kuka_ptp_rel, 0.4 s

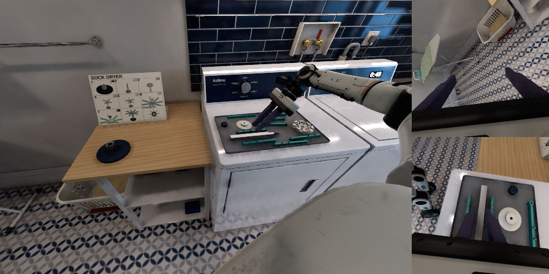R joints 88 78 -96 62 -52 80 -88, 471 -511 77, 22 51 -83, 92 -40 0, 27. L joints -17 54 60 129 -118 97 -50, 381 538 209, 68 20 -71, -51 -56 -65, 128. Torso joints 402. Base. Camera 141 -43 482, 64 -39 -67, -52 -85 0

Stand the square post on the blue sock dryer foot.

R: PTP_REL {A1 -6.52, A2 -2.56, A3 -0.77, A4 -4.20, A5 3.75, A6 -4.28, A7 -5.58}
L: PTP_REL {A1 -0.01, A2 -0.08, A3 0.11, A4 0.02, A5 0.03, A6 0.03, A7 -0.07}
SET_base({forward -0.4, left 0.0, turn_left 0.00})
